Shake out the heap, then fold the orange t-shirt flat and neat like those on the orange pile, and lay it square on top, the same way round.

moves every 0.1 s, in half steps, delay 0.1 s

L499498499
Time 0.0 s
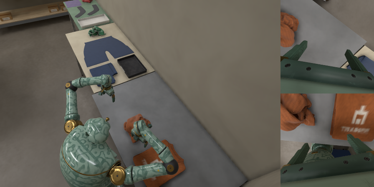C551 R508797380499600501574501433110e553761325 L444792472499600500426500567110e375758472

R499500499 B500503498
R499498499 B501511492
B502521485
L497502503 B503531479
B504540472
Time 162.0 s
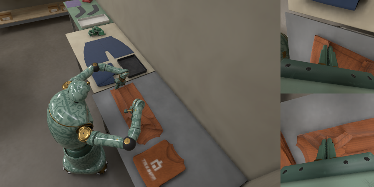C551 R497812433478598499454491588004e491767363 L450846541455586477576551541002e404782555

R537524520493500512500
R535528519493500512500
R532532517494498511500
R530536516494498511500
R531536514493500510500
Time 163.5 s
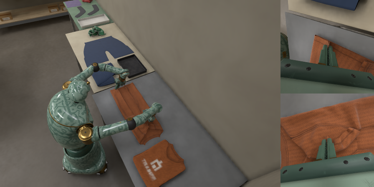C551 R518843443449584482454491588004e492783406 L450846541455586476576551540002e404782555

hold
R500500500500500500540 L498500499500500500517
hold
hold
R498498499
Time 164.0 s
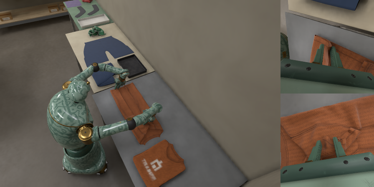C551 R518843443449584482454491588044e492784406 L449846541455586476576551541019e403782555

R498496499 L502498501
R502490501 L510494507
R507482504 L518488514
R512474507500500496500 L522480519502498496500
R514466508503500490500 L520472518506496494500
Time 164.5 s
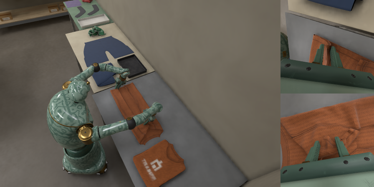C551 R519841443449584482454491588044e491783408 L452845543455586476576551541019e406781553

R518454509510500481500 L517460516510494490500
R521448511513502475500 L516452513515490485500
R517454516513502475500 L512458504515482485500
R509468521512502482500 L506468497511474488500
R501480523510502485500 L500478491507470490500
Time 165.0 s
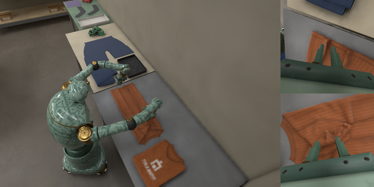C551 R524829447465593490453492588044e493774401 L457835546466592481576538552019e403776554

R497488523508502489500 L499484486505468491500
R496488520510502490500 L498486483505466491500
R493488521510502490500 L498486483505464491500
R493488521508502489500 L498484483506464492500
R495488522507502490500 L497484485506466492500
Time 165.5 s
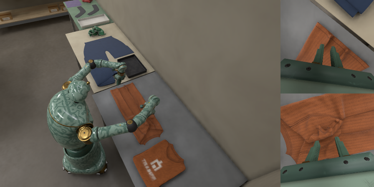C551 R524826453476597499454489588044e493772395 L457830543481596479559528576019e395777559

R495488522509502491500 L497486485505466491500
R495488522510500490500 L497486485505466491500
R495490522508500489500 L497484485505466491500
R495488522509502491500 L497484485505466491500
R493488521509502491500 L499486486506466492500
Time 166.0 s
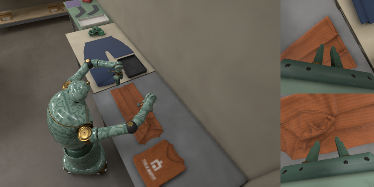C551 R523823459485599507454487588044e494771393 L456826539496598481533520592019e388779563

R495488522508502489500 L499486486506466492500
R495488522508502489500 L497484485505466491500
R495486522510502490500 L496484486505466491500
R495488522510502490500 L499486486506466492500e497528501
R494488520507502490500 L499486486506468492500e512570495
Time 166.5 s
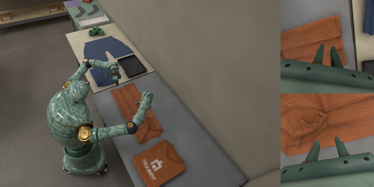C551 R521819466495599515454484587044e494771392 L456822535509599487502513599019e384781564

R496492512 L498492492503480495500e513562493
R498498504503500499500 Le506526497
hold
L499498497500500500500
hold
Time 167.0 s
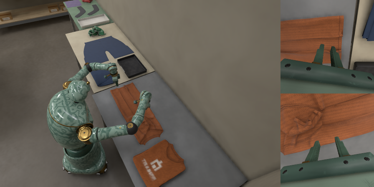C551 R521818469499598519454483587044e494771391 L456821533514599492487510599019e385791563

hold
R482518465496500500485
R464540431490498502500
R459546417488498501500
R457548416487500502500
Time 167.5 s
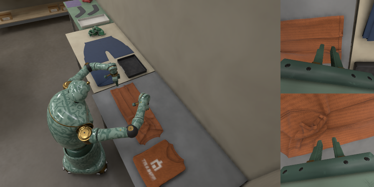C551 R517822462499599516454486587029e495772384 L456821533514599492487510599019e385791563

R456548417487500502500
R459548419487500502500
R470550441490500502500
R482552465
R491554484496498503500
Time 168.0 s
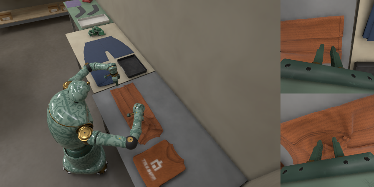C551 R507836441499600506453494588029e494777367 L456820533514599492487510599019e385791563

R500548496
R511528506
R520508513
R525500516
R525500516
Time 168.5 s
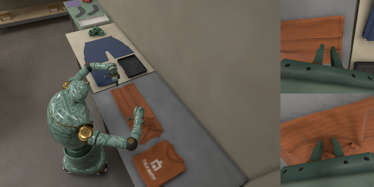C551 R509846441497600504453495588029e494782368 L456820533514599492487510599019e385791563

R525498516
R525498516
R525498516
R525500516
R525500516
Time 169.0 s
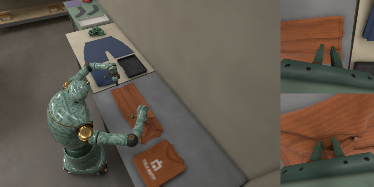C551 R516846445497600504453495588029e495782374 L456820533514599492487510599019e385791563

R525498516
R525498516
R525498516
R525500516
R525500516
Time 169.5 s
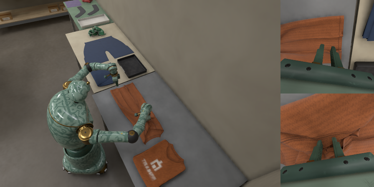C551 R523846450497600504453495588029e495782382 L456820533514599492487510599019e385791563

R525498516
R524498515
R513498509
hold
R500498500
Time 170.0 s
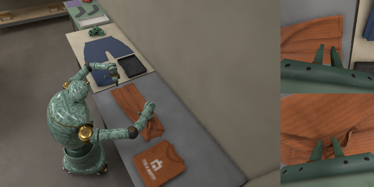C551 R529846454497600504453495588029e495783388 L456820533514599492487510599019e385791563

hold
hold
R496480495501502498500
R493460492
R495446493
R500440496
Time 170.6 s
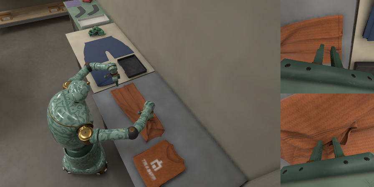C551 R529841453498600505454495588029e495780387 L456820533514599492487510599019e385791563

R506432497
R509430496
R505456498
R501486498
hold
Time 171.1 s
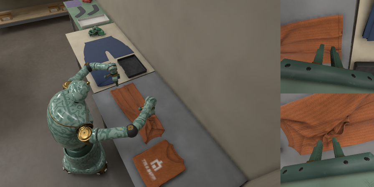C551 R530826452498600505453495588029e494771387 L456820533514599492487510599019e385791563

hold
R502500501501486498520
R504504502502470496500
R504506500500462496500
R504506500500462496500
